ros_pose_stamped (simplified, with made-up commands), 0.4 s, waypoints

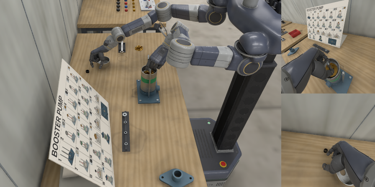R 757 -187 47, 13 37 -92, 94 -35 0, 19, tips 15 23 125, 16 70 126, 6 44 74, -10 40 66, -22 39 60. L 458 0 183, 32 -22 -92, -56 -83 0, 15, tips 17 -26 125, 16 -68 125, 7 -44 63, -10 -43 56, -22 -42 51. Base. Camera 586 985 959, -6 -71 -70, -100 7 2
right_pose: {position: {x: 0.7567, y: -0.1874, z: 0.0467}, orientation: {x: -0.805, y: -0.558, z: -0.164, w: 0.116}}
right_gripper: {position: 0.0187}
right_thumb: {thumb_x: 0.0148, thumb_y: 0.0230, thumb_z: 0.1246}
right_index: {index_x: 0.0156, index_y: 0.0697, index_z: 0.1258}
right_middle: {middle_x: 0.0065, middle_y: 0.0437, middle_z: 0.0742}
right_ring: {ring_x: -0.0099, ring_y: 0.0399, ring_z: 0.0661}
right_little: {little_x: -0.0216, little_y: 0.0391, little_z: 0.0599}
left_pose: {position: {x: 0.4577, y: -0.0001, z: 0.1826}, orientation: {x: 0.937, y: -0.288, z: 0.188, w: 0.058}}
left_gripper: {position: 0.0152}
left_thumb: {thumb_x: 0.0173, thumb_y: -0.0258, thumb_z: 0.1246}
left_index: {index_x: 0.0158, index_y: -0.0675, index_z: 0.1255}
left_middle: {middle_x: 0.0068, middle_y: -0.0444, middle_z: 0.0628}
left_ring: {ring_x: -0.0101, ring_y: -0.0425, ring_z: 0.0561}
left_little: {little_x: -0.0220, little_y: -0.0417, little_z: 0.0510}
base: {forward: 0.0000, left: 0.0000, turn_left: 0.000}

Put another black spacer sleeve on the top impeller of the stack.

right_pose: {position: {x: 0.7557, y: -0.1874, z: 0.0474}, orientation: {x: -0.805, y: -0.558, z: -0.164, w: 0.115}}
right_gripper: {position: 0.0186}
right_thumb: {thumb_x: 0.0150, thumb_y: 0.0231, thumb_z: 0.1246}
right_index: {index_x: 0.0154, index_y: 0.0697, index_z: 0.1258}
right_middle: {middle_x: 0.0056, middle_y: 0.0438, middle_z: 0.0739}
right_ring: {ring_x: -0.0093, ring_y: 0.0400, ring_z: 0.0662}
right_little: {little_x: -0.0214, little_y: 0.0392, little_z: 0.0599}
left_pose: {position: {x: 0.4916, y: 0.0012, z: 0.2387}, orientation: {x: 0.924, y: -0.338, z: 0.167, w: 0.054}}
left_gripper: {position: 0.0208}
left_thumb: {thumb_x: 0.0152, thumb_y: -0.0219, thumb_z: 0.1245}
left_index: {index_x: 0.0148, index_y: -0.0720, index_z: 0.1254}
left_middle: {middle_x: 0.0058, middle_y: -0.0434, middle_z: 0.0736}
left_ring: {ring_x: -0.0101, ring_y: -0.0405, ring_z: 0.0621}
left_little: {little_x: -0.0212, little_y: -0.0393, little_z: 0.0584}
base: {forward: -0.0001, left: 0.0000, turn_left: 0.000}
